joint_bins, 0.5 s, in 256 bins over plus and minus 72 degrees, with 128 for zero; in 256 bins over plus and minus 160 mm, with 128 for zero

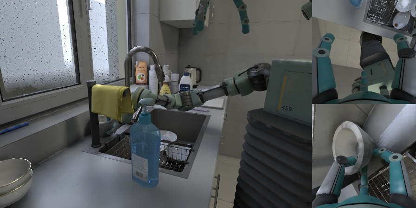R joints 52 44 -38 82 50 -99 -92, 667 -498 264, 54 -47 -70, -53 45 -72, 28, tips 0 -4 141, 26 17 147, -26 17 147. L joints 142 -15 -117 30 -96 154 -109, 449 -68 686, 0 0 -100, 0 -100 0, 142, tips 0 82 147, 71 -41 147, -71 -41 147. Torso joints 325. Camera 799 368 635, -38 -88 -28, -92 39 2

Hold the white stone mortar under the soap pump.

128 128 128 128 128 128 128 56 128 132 126 127 127 127 128 127 128 128 128 128 128 128 128 128 255 128 128 128 128 128 128 128 128 128 128
